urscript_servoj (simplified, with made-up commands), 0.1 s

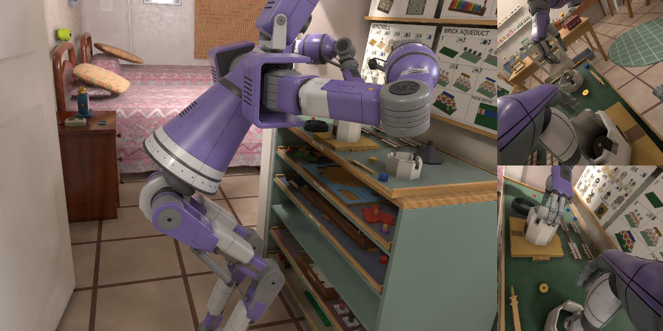R joints 126 66 -70 125 93 -71 16, 460 -159 976, 1 0 -100, 71 71 0, 51, tips 15 14 125, 24 80 125, 6 80 125, -10 40 66. L joints 138 54 -94 103 124 -67 -46, 486 130 945, 1 0 -100, 0 100 0, 96, tips 15 8 124, 24 -106 124, 7 -104 125, -10 -43 56. Torso joints 300. Base. Camera -306 -1131 1235, 30 89 -35, 95 -30 5
right: servoj([2.1950, 1.1585, -1.2175, 2.1835, 1.6190, -1.2434, 0.2787])
right: rq_move(119)
right: set_thumb([0.015, 0.014, 0.125])
right: set_index([0.024, 0.080, 0.125])
right: set_middle([0.006, 0.080, 0.125])
right: set_ring([-0.010, 0.040, 0.066])
left: servoj([2.4109, 0.9499, -1.6493, 1.7937, 2.1704, -1.1714, -0.7977])
left: rq_move(0)
left: set_thumb([0.015, 0.008, 0.124])
left: set_index([0.024, -0.106, 0.124])
left: set_middle([0.007, -0.104, 0.125])
left: set_ring([-0.010, -0.043, 0.056])
set_torso([0.300])
set_base([0.000, 0.000, 0.0000])

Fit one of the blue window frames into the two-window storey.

right: servoj([2.1952, 1.1577, -1.2177, 2.1837, 1.6184, -1.2437, 0.2797])
right: set_middle([0.006, 0.079, 0.125])
left: servoj([2.4872, 0.9845, -1.6878, 1.8117, 2.1408, -1.1334, -0.6505])
left: rq_move(1)
left: set_thumb([0.015, 0.010, 0.124])
left: set_index([0.024, -0.105, 0.125])
left: set_middle([0.006, -0.104, 0.125])
left: set_ring([-0.010, -0.042, 0.060])
